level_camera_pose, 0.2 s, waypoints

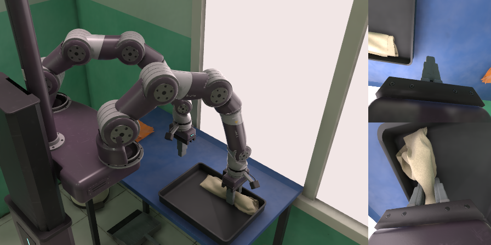R 192 1021 980, 0 100 -1, -67 -1 -74, 26. L 6 954 1154, 1 100 0, -73 1 68, 0. Base. Camera 1041, 1 58 82, 100 -1 0
R548755495500600499433499426026 L501738539501600500427501568000 B500500500

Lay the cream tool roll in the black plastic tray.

R547755496500600499433499426023
